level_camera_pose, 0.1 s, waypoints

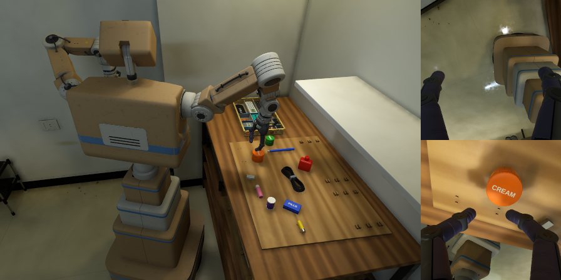R 215 787 1009, -16 98 6, 35 11 -93, 41, tips 0 -29 146, 0 29 147. L -507 717 1298, 0 100 0, 98 0 -20, 126, tips 0 75 146, 0 -74 147. Base. Camera 882, 1 60 80, 100 -1 0
R554697502484598506535511407041t500500500i500500500 L373679575500600500598500480126t500500500i500500500 B500500500

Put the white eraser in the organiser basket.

R550700484482598504506505400041i500499500
